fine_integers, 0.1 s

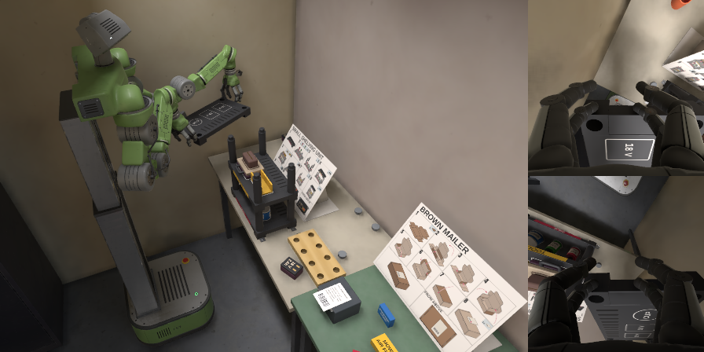R 285 116 1097, 25 12 -96, -47 88 -1, 54, tips 19 -35 146, 18 35 146, -18 36 146, -18 -36 147. L 614 400 1107, 0 0 -100, 47 -88 0, 55, tips 18 36 147, 18 -35 147, -18 -35 146, -18 36 147. Base. Camera 77 -1388 2022, 29 73 -62, 92 -39 -3
28492,11580,109734,-6975,27786,844,5429,1853,-3520,14647,1842,3508,14612,-1842,3558,14645,-1842,-3611,14653,61431,40050,110726,-30463,-7525,-75,5497,1828,3574,14676,1842,-3523,14669,-1842,-3541,14638,-1843,3563,14685,0,0,0

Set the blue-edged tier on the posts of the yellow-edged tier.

29173,12006,110246,-6782,27601,954,5431,1852,-3457,14646,1842,3487,14616,-1842,3798,14675,-1842,-2285,14365,60993,39207,110387,-30627,-7310,166,5560,1828,3557,14675,1842,-3557,14674,-1842,-2936,14495,-1842,4428,14749,-761,-301,60
